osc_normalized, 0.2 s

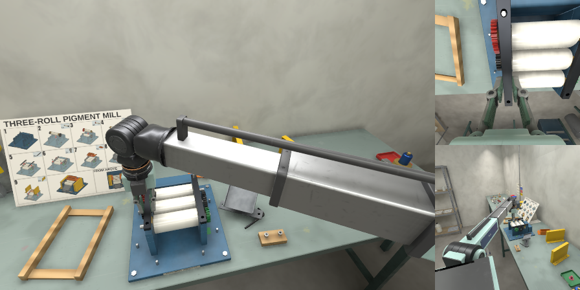R 758 -462 150, 0 0 -100, -100 0 0, 17. Base. Camera 666 -21 648, -19 -79 -58, -98 22 1

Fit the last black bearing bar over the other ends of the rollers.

[0.000, 0.000, -0.031, 0.000, 0.000, 0.000, 1.00, 0.000, 0.000, 0.000]
